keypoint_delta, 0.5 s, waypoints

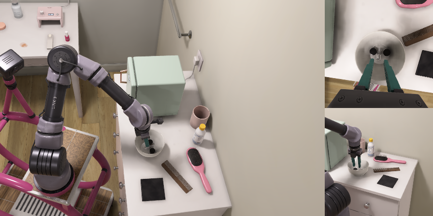R 80 1365 809, 18 98 7, 22 3 -97, 29. Camera 1439, 9 80 60, 99 -12 0

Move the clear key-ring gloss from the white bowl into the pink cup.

R504519504492503493491501493
